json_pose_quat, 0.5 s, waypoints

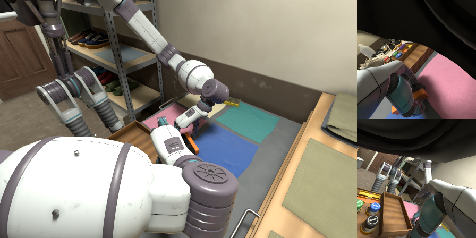R 602 -166 220, -38 33 -87, -64 58 50, 119, tips 22 -14 152, 29 129 154, 5 130 154. L 545 84 31, 1 -1 -100, 59 81 0, 57, tips 22 -19 153, 30 -96 155, 6 -97 154. Base. Camera 804 -412 606, -39 66 -64, 87 50 -2
{"right": {"position": [0.602, -0.166, 0.220], "rotation": [0.107, 0.394, -0.882, -0.236], "gripper": 0.119, "thumb": [0.022, -0.014, 0.152], "index": [0.029, 0.129, 0.154], "middle": [0.005, 0.130, 0.154]}, "left": {"position": [0.545, 0.084, 0.031], "rotation": [0.005, 0.311, 0.950, -0.003], "gripper": 0.057, "thumb": [0.022, -0.019, 0.153], "index": [0.030, -0.096, 0.155], "middle": [0.006, -0.097, 0.154]}, "base": [0.000, 0.000, 0.000]}

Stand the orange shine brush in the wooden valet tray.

{"right": {"index": [0.030, 0.129, 0.154], "middle": [0.005, 0.131, 0.154]}, "left": {"position": [0.545, 0.084, 0.030], "rotation": [0.006, 0.312, 0.950, -0.002], "gripper": 0.046, "thumb": [0.022, -0.024, 0.153], "index": [0.030, -0.090, 0.155], "middle": [0.006, -0.090, 0.154]}}
